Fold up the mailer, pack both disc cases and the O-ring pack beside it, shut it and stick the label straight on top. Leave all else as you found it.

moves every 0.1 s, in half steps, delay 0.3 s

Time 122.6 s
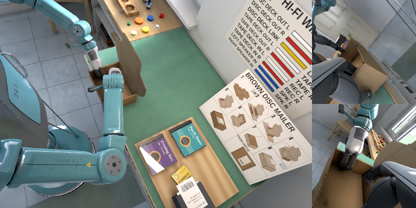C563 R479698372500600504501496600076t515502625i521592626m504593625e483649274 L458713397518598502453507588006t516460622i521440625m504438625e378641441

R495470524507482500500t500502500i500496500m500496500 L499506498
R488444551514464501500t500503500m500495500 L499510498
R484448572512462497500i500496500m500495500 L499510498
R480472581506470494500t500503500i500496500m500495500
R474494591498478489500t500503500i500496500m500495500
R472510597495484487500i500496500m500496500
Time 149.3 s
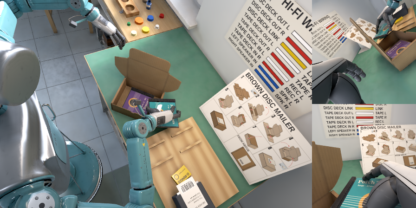C563 R529692345512572569599493490096t515482620i521598627m503617621e507680249 L472682417517598495406518529080t515501625i521406626m504406626e372649425

R428504564502532499500e440508620
R448504546500524500500e454502584
R476500518500510500500
R497500502
hold
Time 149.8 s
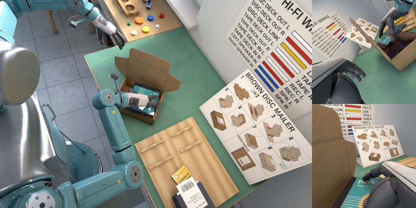C563 R510693362532570563592493461096t514482619i521598627m504617621e494685279 L472682417517598495406518529080t515501625i521406626m504406626e372649425

Rt499504501m501485504
R498508501
R497532502501500497500
R496554505501500495500i501500500m500484503
R498564504
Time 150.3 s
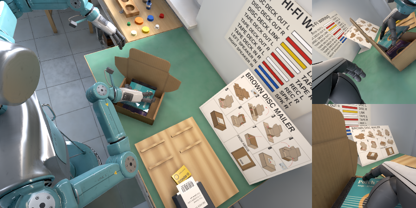C563 R509693363534570563591493459096t514481619i521598627m504617622e494685280 L472682417517598495406518529080t515501625i521406626m504406626e372649425

R499562503e487516489
R503550505e493508495
R502536508
R501524506
R500516504500500500500
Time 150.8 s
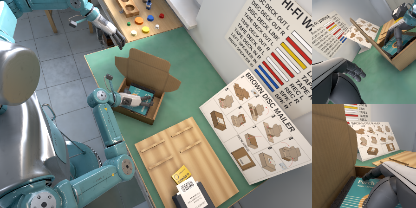C563 R508707364535569563591491459096t515480619i522597627m503616622e490689277 L472682417517598495406518529080t515501625i521406626m504406626e372649425

R500508500
R500502500
R500502500
Rt499505501i498497500m502485503
Rt498505502m502487503
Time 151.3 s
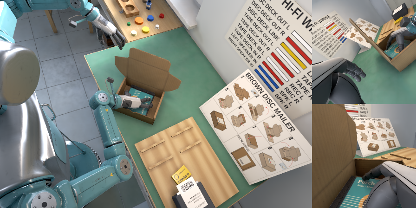C563 R508712365535569563591491459096t515480619i522598627m503616622e489690277 L472682417517598495406518529080t515501625i521406626m504406626e372649425

Rt498502501i500499500m501494502
Rt500501500i501502500m499501500
Rt500500499i501503500m499501499
Rt501498498i501503499m500501498
Rt500497499i500503499m501501498
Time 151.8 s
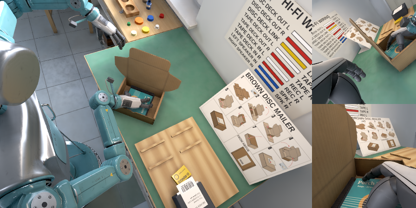C563 R508712365535570563591492459096t514479619i521595627m503616622e489690277 L472682417517598495406518529080t515501625i521406626m504406626e372649425

Rt500496498i500505498m501504497
Rt499492495i500519491m501507494
Ri499522489m501505495
Rt501497498i499519490m501502497
Rt501501500i499510493m501499499
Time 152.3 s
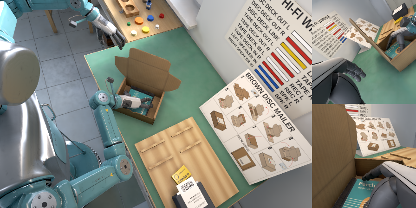C563 R508712365535570563591492459096t514475616i522599626m503620619e489690277 L472682417517598495406518529080t515501625i521406626m504406626e372649425

hold
Rm500499500
R500478500
R500446500
R502416496i500499501m500499501e523472512
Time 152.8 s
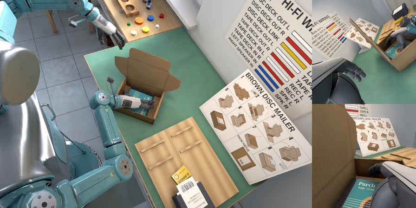C563 R508712365535570563591492459096t515472614i521621614m504622615e489690277 L472682417517598495406518529080t515501625i521406626m504406626e372649425

R506402487497496499500t501501501e533464509
R520420459487488498500m501500500e547470478
R534454423476478498500t500505502i500497501m500499500e559476434
R546478400468474497500t500503502i500497503m500497503e564476403
R548484394468472497500t500504503i500496504m500496504e559472390
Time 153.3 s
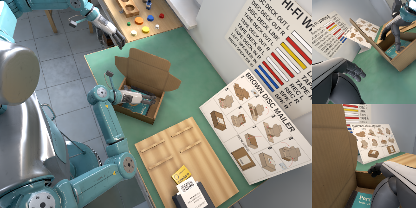C563 R509694363534570563592490461096t515472614i521621615m504621616e496684277 L472682417517598495406518529080t515501625i521406626m504406626e372649425

R549488396468470497500t500504502i500496503m500496503e549466384
R549490396467470498500t500504503i500493504m500494504e540460380
R548490394466472497500t500506503i500493503m500494503e528452380
R546490395466472497500t500502501i500494503m500495503e518446379
R551490399467470498500t500506503i500495503m500495503e506440379
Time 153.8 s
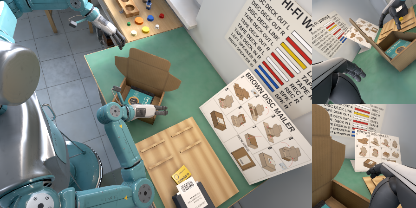C563 R521689336522585548598481489096t515478617i521616619m504617619e510676248 L472682417517598495406518529080t515501625i521406626m504406626e372649425

R556494401464468498500t500507504m500495503e495436383
R560498403464468498500t500507504i500495503m500495503e485436393
R564500406461466497500i500494502m500494501e478438406
R566502407461466497500t500505502m500494501
R565500405461466497500t500505501i500495500m500494500
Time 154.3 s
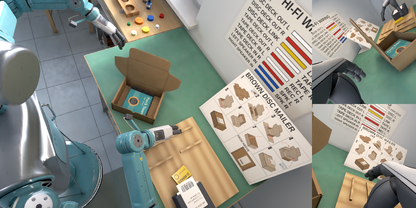C563 R533688311515595527596479520096t515484621i521608623m504610624e512664222 L472682417517598495406518529080t515501625i521406626m504406626e372649425

R564502406461466497500t500508501m500495500
R563502409461464497500t500506501i500501499m500495500
R543502434473474497500m500496500
R518500471t500501500
R504500495496498500500
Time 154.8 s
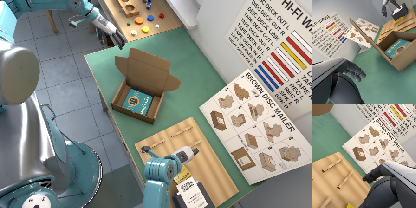C563 R552688282515599494582491557089t515494624i521595627m504600625e505648200 L472682417517598495406518529080t515501625i521406626m504406626e372649425

Ri501509498
Rt500498499
Rt500502501i500503499m500497500
R497510502t500501500i500502499m500499500
R493542508i500499499
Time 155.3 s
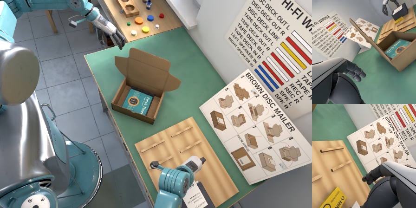C563 R556688276516598486576496564086t515497625i521598627m504597625e504647199 L472682417517598495406518529080t515501625i521406626m504406626e372649425

R492572514i500502499
R497578506
R502572496i500504498
R506564490i500504498
R504558491t500502500i500507498
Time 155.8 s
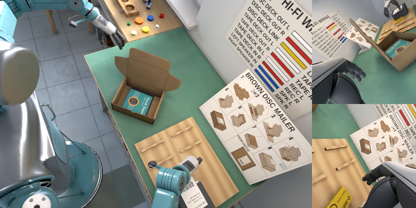C563 R555698278516598486576496564083t515497625i521595627m504596625e504651200 L472682417517598495406518529080t515501625i521406626m504406626e372649425

R503546494t500507501i500504499m500498500e497508499
R501532497t500499500i501503498m500501500e500504500
R501516497i501502499
R500506500t500496499
Ri500504498
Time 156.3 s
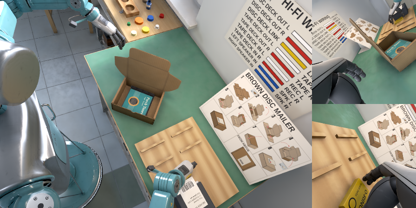C563 R556712276516598486577496564082t515500625i521597627m504596625e503655200 L472682417517598495406518529080t515501625i521406626m504406626e372649425

R499504498t500502500i500501498m500497500
Rt501508500i500499498m500491500
Rt501512500i500508498m500488500
Rm500488500
Rt501501500i500504500m499500500
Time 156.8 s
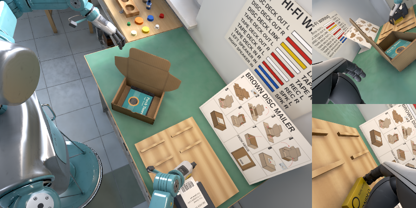C563 R556714276516598486577496564081t514499624i521595627m504595625e503655200 L472682417517598495406518529080t515501625i521406626m504406626e372649425

Rt501505501i500491501m499500500
Rt501509501i500489501m500499500
Rt501512501i500490501m501497500
hold
Ri500497500m500496499
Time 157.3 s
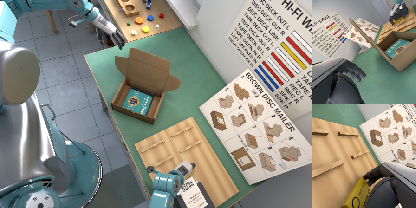C563 R556714276516598486577497564077t514501624i521597627m504589625e503655200 L472682417517598495406518529080t515501625i521406626m504406626e372649425

hold
hold
Rt501511500m500495500
hold
R499478505
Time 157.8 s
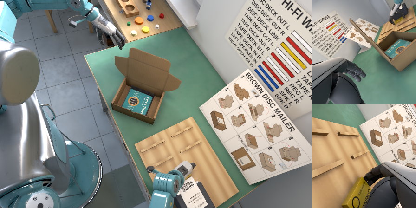C563 R556714276516598486577497564072t514503625i521590626m504589625e503655200 L472682417517598495406518529080t515501625i521406626m504406626e372649425

R494440513502498499500i500498500
R484408528502494499500i500497500m500493499
R474398543502490499500
R461416564500488500500
R447448584500484500500
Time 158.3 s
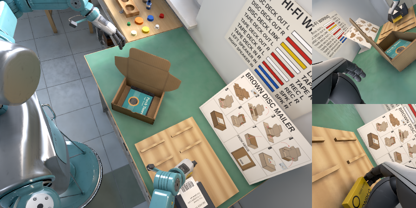C563 R554703279517598487575496566071t515505624i521591626m504589625e504652200 L472682417517598495406518529080t515501625i521406626m504406626e372649425

R437478599500480500500e539512568
R434494605500478500500
R432500606500478500500
R432502606500478500500
R432502606500478500500t499510500m501494500
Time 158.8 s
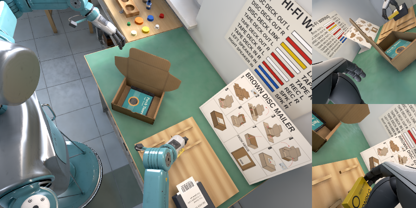C563 R542691298518598489566496575070t515504624i521590626m504589625e511653210 L472682417517598495406518529080t515501625i521406626m504406626e372649425

R432502606500478500500e519514602
R434502602500480500500e512508601
R439502599500480500500e504508599
R445502596502482499500e498506596
R451502595502484499500
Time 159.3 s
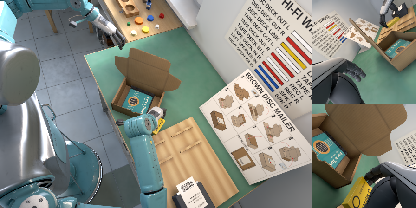C563 R523691326520598493549496587070t515505624i521590626m505589625e518658236 L472682417517598495406517529080t515501625i521406626m504406626e372649425

R454500593501484502500
R456502592501484502500
R467502567502488499500
R484500532502494499500
hold
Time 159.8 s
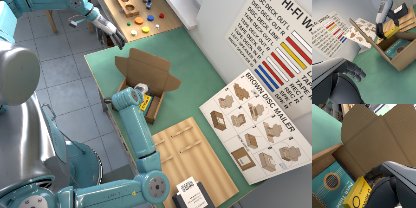C563 R508692354521598496534496594070t514505624i521590626m505590625e515660266 L472682417517598495406517529080t515501625i521406626m504406626e372649425

hold
hold
hold
hold
R502500499
hold
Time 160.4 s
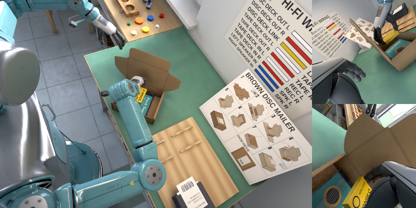C563 R506692358521598498531496595070t514505624i521590626m505590625e514660270 L472682417517598495406518529080t515501625i521406626m504406626e372649425

R502500499
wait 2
R500504500
R499530498
R499558498
R499570498
R502564499e491526492
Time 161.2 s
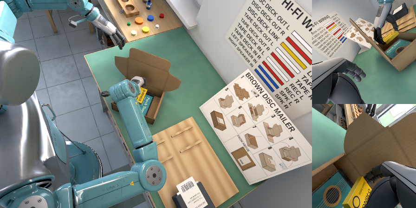C563 R506694358521598498531495595070t514505624i521590626m505590625e514661269 L472682417517598495406518529080t515501625i521406626m504406626e372649425

R500550500e494516494
R500532500500502500500
R499518498
hold
hold
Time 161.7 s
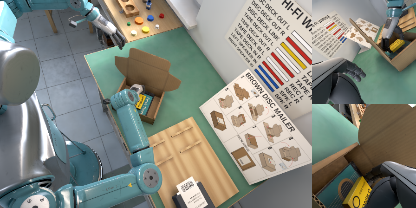C563 R506709358521598497532496595070t514505624i521590626m505590625e512668267 L472682417517598495406518529080t515501625i521406626m504406626e372649425

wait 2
Rt499507500m500495499
Rt500502500i500499500m500498500
Rt500499500i500501500m500501500
Rt500499500i500502500m500502500
Rt500499500i500502500m500502500
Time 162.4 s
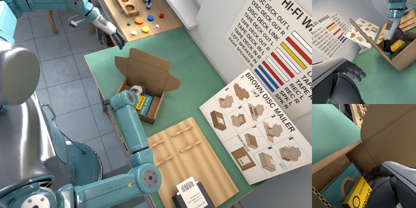C563 R506710358521598497532496595071t514504624i521590626m505590625e512668267 L472682417517598495406518529080t515501625i521406626m504406626e372649425

Rt500498500i500503500m500502500
Rt500497500i500503500m500503500
Rt500496500m500504500
hold
Rt501498500
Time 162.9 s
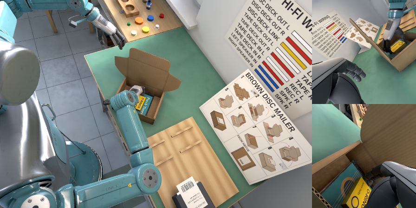C563 R506710358521598497532496595079t514501624i521595626m505594625e512668267 L472682417517598495406518529080t515501625i521406626m504406626e372649425

R500498500t501497500i500503499m500503500
R500486500t501495500i500505499m500504500
R499476503500498500500t500497500i500503499m500503500
R497480502501486506500t500495500i500506500m500506500
R493492504502472515500t500498500i500502500m500503500
R491498505504466519500t500494499i500506499m500507500
R490498506504466519500t500498500i500502500m500502500
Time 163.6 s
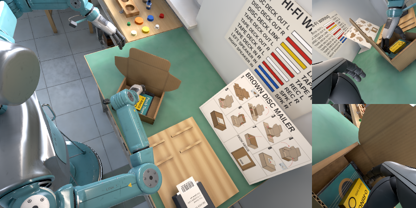C563 R506707358521598498530496595090t515494624i521599625m504599625e512666266 L472682417517598495406518529080t515501625i521406626m504406626e372649425

R490498506504466519500t500493497i500506497m500507498
R491500505504468519500t500497499i500503499m500503499
R491502505503470512500t500491496i500508496m500508496
R491502505500472504500t500496498i500503498m500503498
R491504505500474500500t500493495i500507495m500508495
